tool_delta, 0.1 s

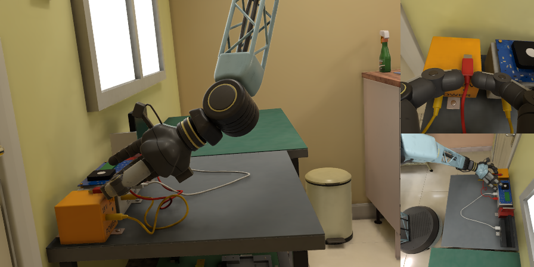R -198 243 775, -88 48 8, 8 0 100, 8, tips 0 -16 159, 30 104 172, 0 15 161, -30 106 171. Camera 1126, -2 20 98, 100 10 0

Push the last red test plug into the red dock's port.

R498500499500500500492t500514491i500495502m500478486r500494504
